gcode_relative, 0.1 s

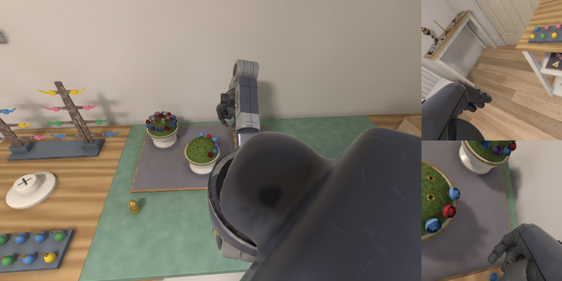R 320 -669 125, -34 -5 -94, 93 -13 -34, 18, tips 15 24 124, 16 70 125, 7 44 74, -10 40 66, -22 40 59. L 422 442 294, 0 0 -100, -100 0 0, 96, tips 15 12 123, 21 -106 124, 4 -106 125, -13 -107 122, -28 -104 102. Base. Head -60 43. Camera 73 -72 638, 36 -63 -68, -87 -50 0

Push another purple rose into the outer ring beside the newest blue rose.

T1 G91 G1 X-17.2 Y-12.4 Z-5.1 A-2.5 B-2.6 C0.4 S18.0
